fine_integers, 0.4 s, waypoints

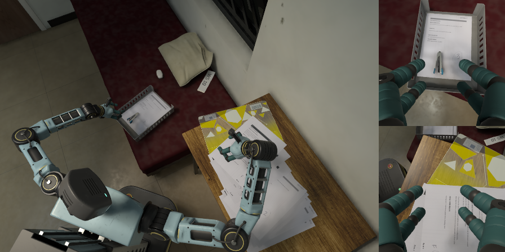R 435 -389 882, 23 49 -84, 90 -43 0, 50, tips 18 -33 131, 19 33 131, -19 33 131, -19 -33 131. L 573 300 554, 54 -23 -81, -40 -92 0, 46, tips 19 31 131, 19 -31 131, -19 -31 131, -19 31 131. Camera 85 -377 1814, 38 17 -91, 32 -95 -4
43478,-38859,88163,-23281,-14752,-6790,5037,1833,-3349,13107,1857,3307,13101,-1857,3304,13119,-1857,-3347,13124,57311,29977,55403,28125,-5846,9209,4581,1854,3113,13130,1857,-3088,13124,-1857,-3147,13100,-1857,3127,13098

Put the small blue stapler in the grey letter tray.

done
